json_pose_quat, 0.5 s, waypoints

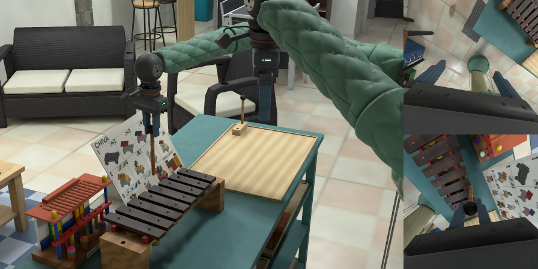R 906 -168 351, 0 0 -100, 82 -57 0, 26. L 590 319 635, 0 0 -100, 0 -100 0, 110. Base. Camera 644 1303 1003, 6 -91 -41, -100 -7 0
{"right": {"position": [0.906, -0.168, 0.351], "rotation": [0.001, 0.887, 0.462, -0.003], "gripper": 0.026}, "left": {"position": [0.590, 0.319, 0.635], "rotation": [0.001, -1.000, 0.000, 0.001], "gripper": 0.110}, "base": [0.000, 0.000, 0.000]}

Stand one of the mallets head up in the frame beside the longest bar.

{"right": {"position": [0.942, 0.027, 0.349], "rotation": [0.003, 0.866, 0.500, -0.003], "gripper": 0.001}, "left": {"position": [0.589, 0.319, 0.635]}}
